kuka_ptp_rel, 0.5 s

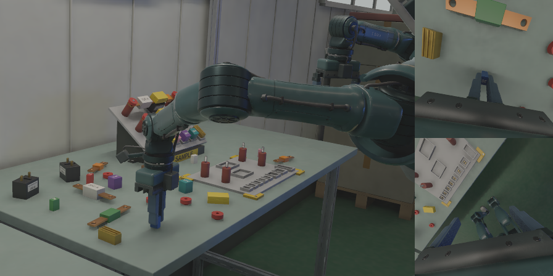R joints 118 51 -92 122 -65 97 -78, 347 -183 261, 0 0 -100, -51 -86 0, 110. L joints 102 53 -125 86 -80 65 40, 497 353 27, 0 0 -100, 20 -98 0, 13. Torso joints 371. Base. Camera -236 1129 480, 60 -77 -24, -78 -62 7

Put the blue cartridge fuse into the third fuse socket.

R: PTP_REL {A1 -0.01, A2 -0.04, A3 -0.01, A4 -0.05, A5 0.00, A6 0.01, A7 -0.01}
L: PTP_REL {A1 2.81, A2 -2.13, A3 3.19, A4 3.71, A5 0.38, A6 4.36, A7 -11.58}
L: GRIP(0.4)
